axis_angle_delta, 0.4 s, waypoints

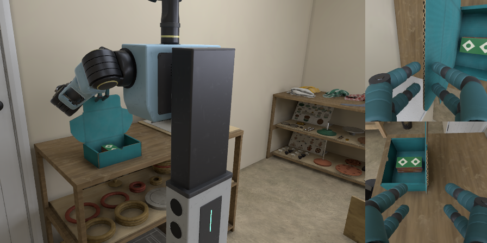R 555 -200 211, 0 70 -72, 100 -2 -1, 53, tips 19 -34 131, 19 35 131, -19 36 131, -19 -35 131. L 560 15 290, 46 0 -89, -89 1 -46, 15, tips 19 15 131, 19 -16 131, -19 -17 131, -19 17 131. Base. Camera -670 616 565, 70 -66 -28, -68 -73 2

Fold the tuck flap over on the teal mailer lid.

right position: 0.0 0.1 0.0; rotation: -0.32 0.09 0.94 0.7; gripper: 1.5; thumb: 0.0 1.4 -0.2; index: 0.0 -1.9 -0.3; middle: 0.0 -1.9 -0.3; ring: 0.0 1.8 -0.3
left position: -0.2 0.0 -1.0; rotation: -0.36 0.89 -0.27 0.5; gripper: 0.0; thumb: 0.0 -0.8 0.0; index: 0.0 0.8 0.0; middle: 0.0 0.6 0.0; ring: 0.0 -0.6 0.0
base: 0.0 0.0 0.0
